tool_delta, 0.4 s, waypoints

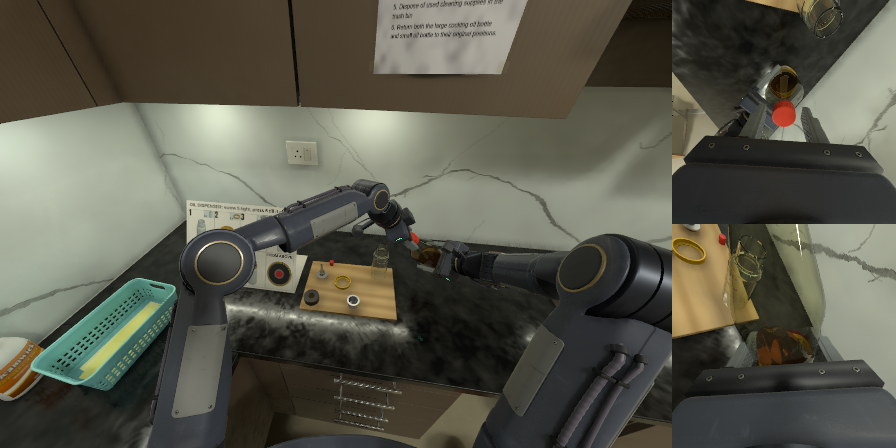R 299 528 536, -40 53 74, 44 -60 67, 74. L 209 408 486, 62 74 26, -8 -26 96, 50. Base. Camera 679, 0 59 80, 100 0 0

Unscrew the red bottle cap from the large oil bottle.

R501500499500500499497 L500500500500500500475 B500500500
